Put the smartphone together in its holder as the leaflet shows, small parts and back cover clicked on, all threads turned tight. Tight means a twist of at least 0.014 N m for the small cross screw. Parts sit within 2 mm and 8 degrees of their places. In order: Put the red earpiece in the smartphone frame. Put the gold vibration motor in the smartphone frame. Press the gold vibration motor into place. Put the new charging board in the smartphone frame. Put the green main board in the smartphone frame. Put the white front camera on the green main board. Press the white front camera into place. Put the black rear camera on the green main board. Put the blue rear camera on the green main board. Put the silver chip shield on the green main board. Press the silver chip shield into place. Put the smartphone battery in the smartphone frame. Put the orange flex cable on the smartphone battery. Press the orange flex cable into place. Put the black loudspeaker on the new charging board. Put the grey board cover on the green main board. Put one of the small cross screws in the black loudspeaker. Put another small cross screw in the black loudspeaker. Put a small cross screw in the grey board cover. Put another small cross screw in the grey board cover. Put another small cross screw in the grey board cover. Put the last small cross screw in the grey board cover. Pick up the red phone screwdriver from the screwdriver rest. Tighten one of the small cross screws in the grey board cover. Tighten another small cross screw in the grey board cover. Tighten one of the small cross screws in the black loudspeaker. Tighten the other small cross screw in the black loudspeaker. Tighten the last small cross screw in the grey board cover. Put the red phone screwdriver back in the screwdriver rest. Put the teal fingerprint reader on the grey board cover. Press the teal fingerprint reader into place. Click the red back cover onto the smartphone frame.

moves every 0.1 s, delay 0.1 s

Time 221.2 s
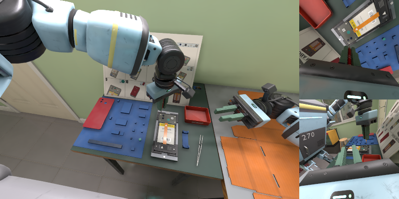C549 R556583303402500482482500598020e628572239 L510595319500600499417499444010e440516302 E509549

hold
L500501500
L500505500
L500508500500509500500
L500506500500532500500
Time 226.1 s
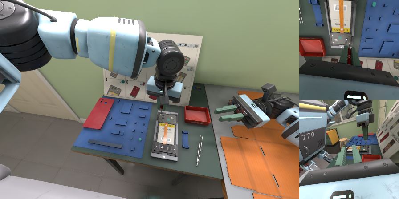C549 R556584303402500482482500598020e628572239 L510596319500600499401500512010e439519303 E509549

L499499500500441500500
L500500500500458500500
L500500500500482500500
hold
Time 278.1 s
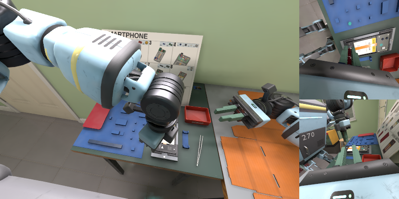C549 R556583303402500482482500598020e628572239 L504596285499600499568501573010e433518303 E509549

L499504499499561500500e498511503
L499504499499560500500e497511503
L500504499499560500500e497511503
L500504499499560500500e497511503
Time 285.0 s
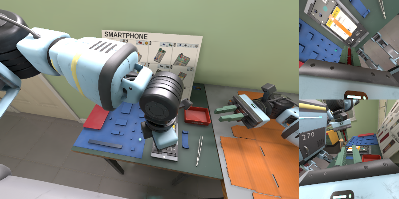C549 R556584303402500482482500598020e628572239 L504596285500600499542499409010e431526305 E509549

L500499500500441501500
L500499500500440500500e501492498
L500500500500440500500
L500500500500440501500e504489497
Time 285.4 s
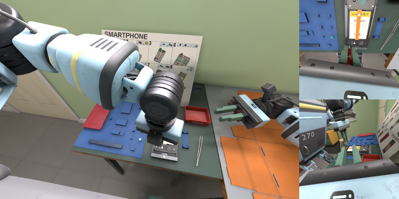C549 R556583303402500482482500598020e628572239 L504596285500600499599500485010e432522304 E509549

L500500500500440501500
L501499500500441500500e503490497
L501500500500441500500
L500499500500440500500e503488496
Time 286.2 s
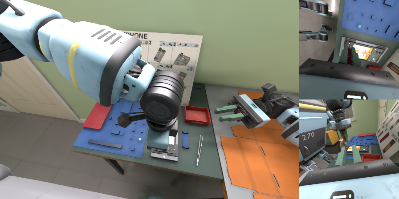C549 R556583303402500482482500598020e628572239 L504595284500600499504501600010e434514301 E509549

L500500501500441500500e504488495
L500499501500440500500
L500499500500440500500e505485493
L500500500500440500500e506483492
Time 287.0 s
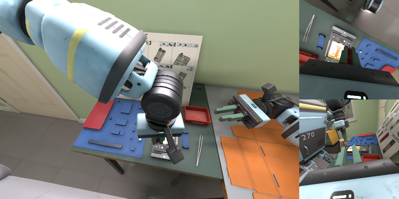C549 R556583303402500482482500598020e628572239 L504595285500600499401500489010e439502296 E509549

hold
hold
L500504500
L500508500500504500500e498513507
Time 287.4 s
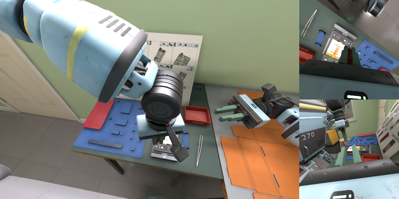C549 R556583303402500482482500598020e628572239 L504595285500600499401499484010e439502296 E509549

L500506499500525500500e493523512
L500503500500547500500e492520510
L500503500499558500500
L500504499499560500500e495516507
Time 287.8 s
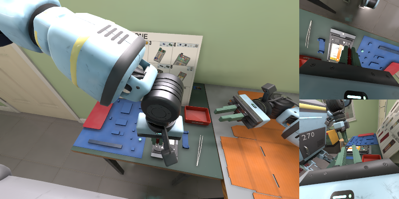C549 R556583303402500482482500598020e628572239 L504597285500600499402500519010e437508299 E509549

L500504499499561500500e495513506
L500504499499561500500e496512505
L500504499499561500500e496513505
L500504499499560500500e496513505
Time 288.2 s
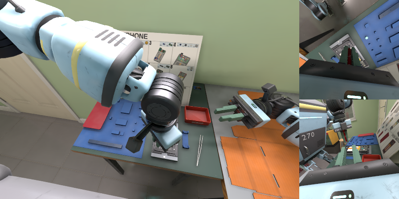C549 R556583303402500482482500598020e628572239 L504597285499600499454501589010e435513301 E509549

L500504499499560499500e496515505
L500504498499561499500e497513504
L500504498500561500500e499510503
L500504498500561500500e499511503
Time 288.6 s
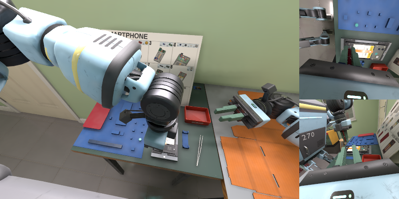C549 R556583303402500482482500598020e628572239 L504597285500600499541501591010e434518303 E509549

L499504499499561500500e497511503
L499504499499560500500e497511503
L499504499499560500500e497511503
L500504499499561500500e498512503
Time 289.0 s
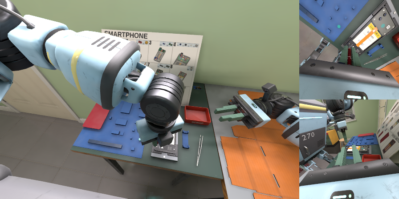C549 R556583303402500482482500598020e628572239 L504597285500600499597501525010e433521304 E509549

L500504499499560500500e497511503
L500504499499558500500e498508502
L500504499499557500500e497508502
L500504499499558500500e499511502
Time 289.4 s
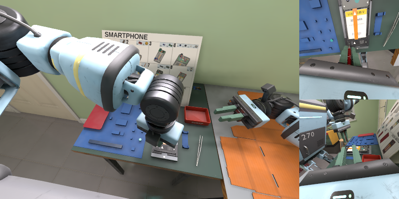C549 R556584303402500482482500598020e628572239 L504597285500600499581500442010e432525305 E509549

L500504499499558500500e497508502
L500504499499557499500e498506501
L500501499499541500500e499505501
L500498499499518500500
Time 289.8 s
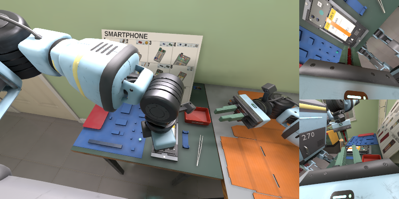C549 R556583303402500482482500598020e628572239 L504597285500600500510500400010e431527305 E509549

L500497500499488500500
L500497500500461500500e500495499
L500499500500447500500
L500500500500443500500e502492498
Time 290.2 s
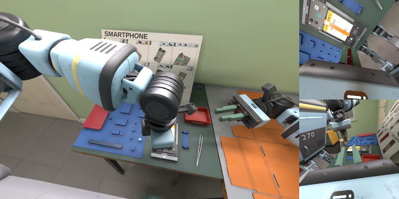C549 R556583303402500482482500598020e628572239 L504596285500600498521499402010e431527305 E509549

L500500500500442501500
L500499499500441501500e502490498
L500499500500441500500
L500499500500441500500e501492498
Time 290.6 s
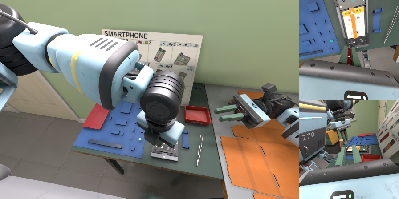C549 R556583303402500482482500598020e628572239 L504596284500600498588500453010e432524304 E509549

L500500500500440501500
L500500500500440501500e504489497
L501500500500440500500
L501500500500440500500e503490497
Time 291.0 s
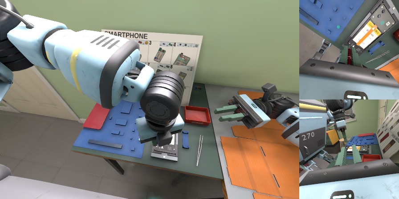C549 R556583303402500482482500598020e628572239 L504596284499600498592501540010e433520303 E509549

L500500500500440500500
L500499501500440500500e502488496
L500499500500441500500
L500499500500441501500e505486495
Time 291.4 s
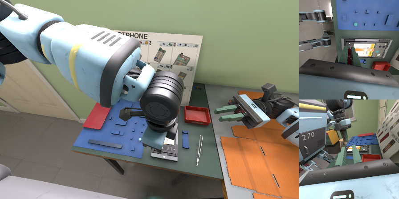C549 R556583303402500482482500598020e628572239 L504596285500600499515501599010e434514302 E509549

L500500500500440500500
L500500501500440500500e504488495
L500500501500440500500
L500499501500440500500e505485493
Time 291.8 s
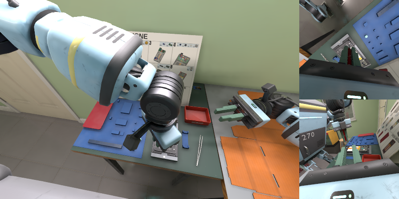C549 R556583303402500482482500598020e628572239 L504596285500600499432501573010e436509299 E509549

L500499500500440500500
L500500500500441500500e506484492
L500500500500454500500
L500499501500477500500
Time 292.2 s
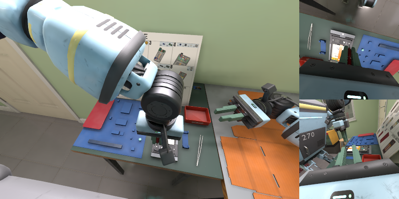C549 R556583303402500482482500598020e628572239 L504596285500600499400500504010e438504297 E509549

hold
hold
hold
L500505499
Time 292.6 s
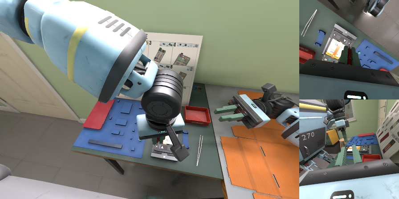C549 R556583303402500482482500598020e628572239 L504595285500600499401499484010e438502296 E509549

L500509499500505500500e499511506
L500507500500525500500e494519510
L500503500500547499500
L500503500499558499500
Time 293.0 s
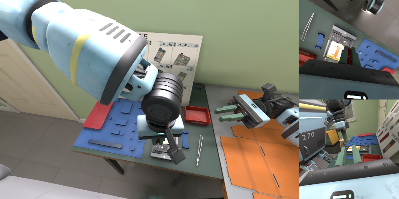C549 R556583303402500482482500598020e628572239 L504597285499600499400499499010e438506298 E509549

L500504500499560500500e496517507
L501504499500560500500e499513505
L501504499500561500500e497512505
L500504499499561499500e497512504
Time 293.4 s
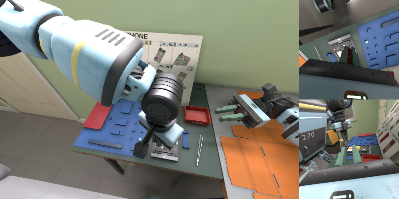C549 R556583303402500482482500598020e628572239 L504597285499600499444500583010e435514301 E509549

L500504499499560499500
L500504499500560500500
L500504499500561500500e498513504
L500504499499561500500e499511503
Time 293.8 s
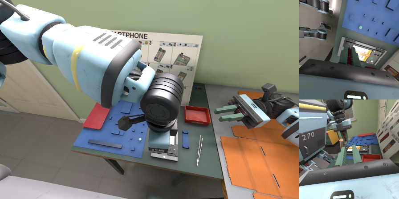C549 R556583303402500482482500598020e628572239 L504597285500600499519501598010e434517303 E509549

L500504499499561500500e499511503
L500504498499560500500e496512504
L500504498499560499500e497512503
L499504499499561500500e498509502
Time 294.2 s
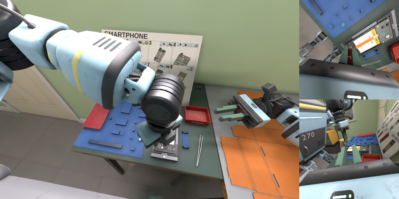C549 R556583303402500482482500598020e628572239 L504597285499600500589501546010e433521304 E509549

L499504499499561500500e498509502
L500504499499559500500e499510502
L500504499499558500500e499509502
L500504499499558500500e499509502
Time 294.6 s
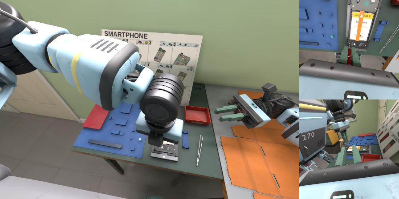C549 R556583303402500482482500598020e628572239 L504596285499600499592500460010e432524304 E509549

L500504499499558500500e499509502
L500504499499558499500e497510502
L500504499499557499500e497511502
L500501499499541500500e499506501
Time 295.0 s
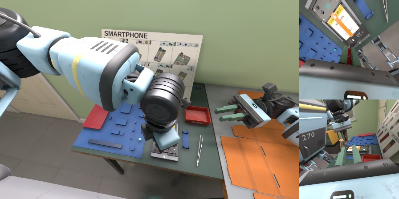C549 R556583303402500482482500598020e628572239 L504597285500600500530500405010e432527305 E509549

L500498499
L500497500499488500500
L500497500500463500500e500495499
L500498500500450500500
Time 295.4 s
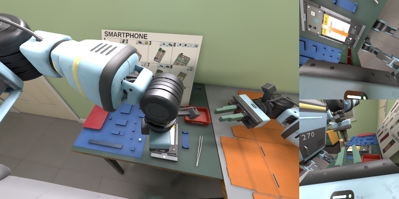C549 R556584303402500482482500598020e628572239 L504596285500600499503499400010e431528305 E509549

L500499500500447500500e502492498
L500500500500446500500
L500499500500446500500e501491498
L500499500500446501500
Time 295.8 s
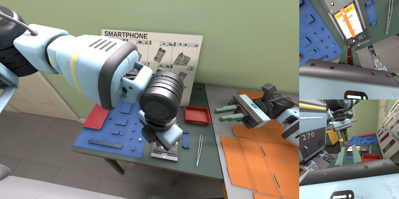C549 R556583303402500482482500598020e628572239 L504596285500600499573499431010e431525305 E509549

L500500500500445501500e503492498
L501500499500445500500
L501499499500447500500e501491498
L500499500500463500500
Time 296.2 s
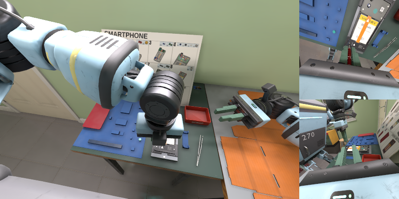C549 R556583303402500482482500598020e628572239 L504595284500600499600500506010e432522304 E509549

L500500500500484500500
hold
hold
L500504501
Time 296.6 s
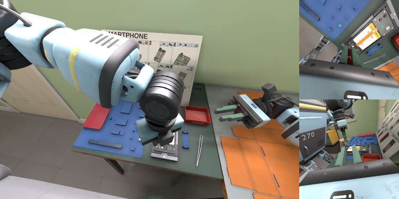C549 R556583303402500482482500598020e628572239 L504596284500600499592501539010e432520303 E509549

L500508501500504500500
L500506501500523500500
L500503501501543500500e501505501
L500503501500552500500
